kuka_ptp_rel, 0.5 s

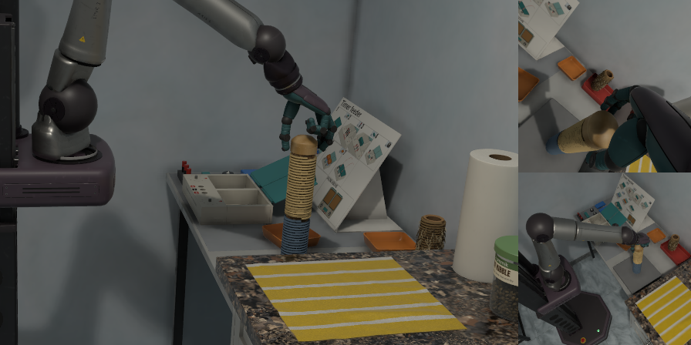R joints 34 16 18 107 23 27 -45, 536 -91 324, -1 -1 -100, 99 16 -1, 67, tips 15 6 124, 24 88 125, 6 88 126, -10 40 66, -21 39 59. Torso joints 724. Base. Camera -32 -1716 788, 27 92 -30, 96 -26 8

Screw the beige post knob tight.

PTP_REL {A1 7.97, A2 17.04, A3 10.86, A4 -20.89, A5 -6.03, A6 36.12, A7 -42.84}
